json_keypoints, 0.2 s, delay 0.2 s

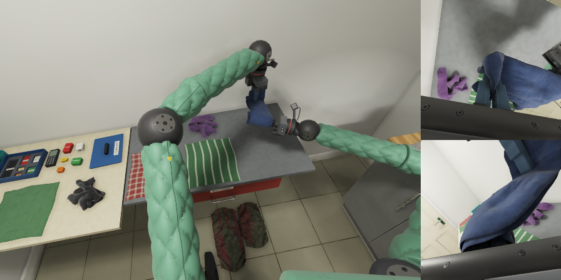R 745 -189 991, 58 81 5, 76 -51 -40, 4. L 848 -218 1029, 2 0 -100, -100 -2 -2, 6. Base. Camera 145 148 1645, 64 -13 -75, -28 -96 -7
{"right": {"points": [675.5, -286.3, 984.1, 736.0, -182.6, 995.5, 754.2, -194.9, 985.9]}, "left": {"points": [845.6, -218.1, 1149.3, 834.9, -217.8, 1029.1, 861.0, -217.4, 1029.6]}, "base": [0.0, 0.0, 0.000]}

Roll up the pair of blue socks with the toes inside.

{"right": {"points": [675.0, -283.1, 983.3, 737.2, -180.4, 992.1, 753.3, -191.7, 988.3]}, "left": {"points": [841.7, -218.0, 1149.6, 831.1, -217.4, 1029.5, 855.3, -218.2, 1029.8]}}
